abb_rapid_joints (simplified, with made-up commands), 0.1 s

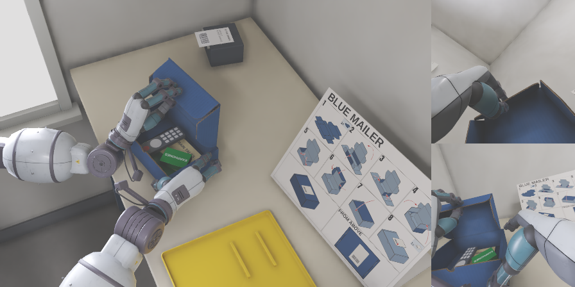R joints 14 18 -16 107 21 -33 48, 688 -86 83, 42 66 -62, 91 -30 30, 119, tips 22 -19 149, 29 130 153, 6 136 152. L joints 31 19 -46 87 -115 -56 127, 759 47 215, 100 1 6, 6 0 -100, 0, tips 22 -47 153, 29 -66 154, 6 -67 155. Torso joints 554. Base. Camera 290 -752 1141, 38 51 -77, 80 -60 0
T_ROB_R: MoveAbsJ [13.7,18.3,-15.6,107.1,20.9,-33.1,48.3], v10, fine, tool0;
T_ROB_R: g_MoveTo 119.0;
T_ROB_R: Set_thumb [21.9,-19.4,148.7];
T_ROB_R: Set_index [29.5,130.3,153.2];
T_ROB_R: Set_middle [5.9,135.9,151.6];
T_ROB_L: MoveAbsJ [31.1,19.0,-45.6,87.0,-114.8,-56.3,127.1], v10, fine, tool0;
T_ROB_L: g_MoveTo 0.0;
T_ROB_L: Set_thumb [21.5,-47.4,152.7];
T_ROB_L: Set_index [29.4,-66.3,154.2];
T_ROB_L: Set_middle [5.7,-67.1,154.6];
Set_torso [553.6];
Set_base [0.0,0.0,0.0];

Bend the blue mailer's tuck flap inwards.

T_ROB_R: MoveAbsJ [13.8,18.3,-15.6,107.2,20.9,-33.2,48.3], v20, fine, tool0;
T_ROB_R: Set_thumb [21.9,-19.6,148.6];
T_ROB_R: Set_index [30.0,135.5,150.3];
T_ROB_R: Set_middle [6.0,135.2,152.1];
T_ROB_L: MoveAbsJ [30.1,18.8,-44.9,88.5,-113.6,-55.4,125.2], v60, fine, tool0;
T_ROB_L: Set_thumb [21.4,-46.5,152.6];
T_ROB_L: Set_index [27.7,-65.6,154.0];
T_ROB_L: Set_middle [7.0,-66.5,154.4];
